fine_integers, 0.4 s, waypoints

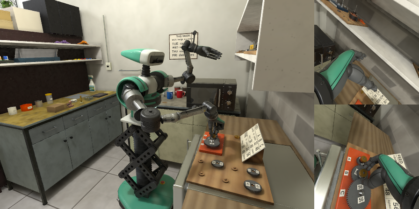R 517 -76 934, 0 -1 -100, 35 94 -1, 32, tips 15 23 124, 23 70 125, 6 71 126, -10 40 66, -22 39 59. L 469 210 1399, 73 -55 -41, -59 -81 4, 96, tips 15 12 123, 21 -106 124, 4 -106 125, -13 -107 122, -28 -104 102. Base. Camera 593 -1080 1409, -39 88 -28, 92 40 -3
51677,-7569,93405,-5650,-30873,166,3205,1471,2330,12448,2342,7007,12505,629,7064,12563,-975,3982,6604,-2156,3926,5947,46942,21049,139895,22610,-7046,14412,9600,1504,1198,12309,2111,-10566,12423,397,-10620,12530,-1256,-10687,12155,-2815,-10438,10222,0,0,0

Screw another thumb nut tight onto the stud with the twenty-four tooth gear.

51410,-7128,92271,-3191,-31186,104,2424,1471,2831,12447,2344,6716,12591,629,6464,12563,-979,4002,6585,-2144,3893,5954,46963,21054,139888,22608,-7051,14409,9600,1503,1198,12309,2112,-10566,12423,397,-10620,12530,-1256,-10687,12155,-2815,-10438,10222,13,-20,-5
